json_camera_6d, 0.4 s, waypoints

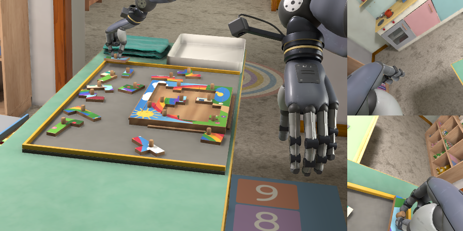R -199 -214 1992, -5 93 37, -88 -21 42, 1, tips 15 36 125, 16 59 125, 6 44 70, -10 41 62, -21 39 56. L 182 52 888, -5 93 37, -2 -37 93, 96, tips 15 12 123, 21 -106 124, 4 -106 125, -13 -107 122, -28 -104 102. Base. Camera 595, 5 -93 -37
{"right": {"position": [-0.199, -0.214, 1.992], "rotation": [-0.466, 0.307, -0.830, -0.884, -0.211, 0.418], "gripper": 0.001, "thumb": [0.015, 0.036, 0.125], "index": [0.016, 0.059, 0.125], "middle": [0.006, 0.044, 0.070], "ring": [-0.010, 0.041, 0.062], "little": [-0.021, 0.039, 0.056]}, "left": {"position": [0.182, 0.052, 0.888], "rotation": [-0.999, -0.035, -0.037, -0.021, -0.368, 0.930], "gripper": 0.096, "thumb": [0.015, 0.012, 0.123], "index": [0.021, -0.106, 0.124], "middle": [0.004, -0.106, 0.125], "ring": [-0.013, -0.107, 0.122], "little": [-0.028, -0.104, 0.102]}, "base": [0.000, 0.000, 0.000]}

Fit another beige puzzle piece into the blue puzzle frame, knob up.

{"right": {"position": [-0.178, -0.233, 1.962], "rotation": [-0.259, 0.342, -0.903, -0.965, -0.139, 0.224], "gripper": 0.000, "thumb": [0.015, 0.041, 0.123], "index": [0.016, 0.056, 0.124], "middle": [0.006, 0.044, 0.070], "ring": [-0.010, 0.041, 0.063], "little": [-0.021, 0.039, 0.057]}, "left": {"position": [0.182, 0.052, 0.888], "rotation": [-0.999, -0.036, -0.037, -0.021, -0.368, 0.930], "gripper": 0.096, "thumb": [0.015, 0.012, 0.123], "index": [0.021, -0.106, 0.124], "middle": [0.004, -0.106, 0.125], "ring": [-0.013, -0.107, 0.122], "little": [-0.028, -0.104, 0.102]}, "base": [0.000, 0.000, 0.000]}
